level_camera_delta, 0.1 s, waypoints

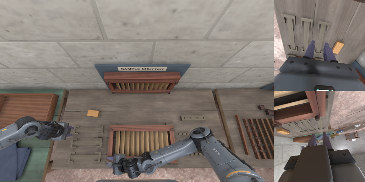R -169 794 -155, -72 69 0, 0 0 -100, 25. L -435 771 16, -2 100 0, 0 0 100, 32. Base. Head 0 69. Camera 943, 0 93 36, 100 0 0

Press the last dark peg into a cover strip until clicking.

R516469500500500500521 L500500500500499499500 B500500500 E502500
